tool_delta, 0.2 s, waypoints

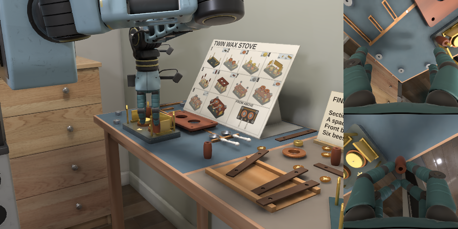R -68 272 930, 0 100 0, 1 0 -100, 15, tips 19 -16 130, 19 15 131, -19 5 128, -19 -6 128. L -88 235 1277, 0 100 0, -13 0 -99, 112, tips 19 66 131, 19 -66 131, -19 -66 131, -19 66 131. Base. Camera 1179, -1 27 96, 100 3 0

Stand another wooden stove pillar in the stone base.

R482446452500500496486t500511496i500480492m500488494r500511494 L500499499499500501500t500499500i500501500m500501500r500500500 B501500500
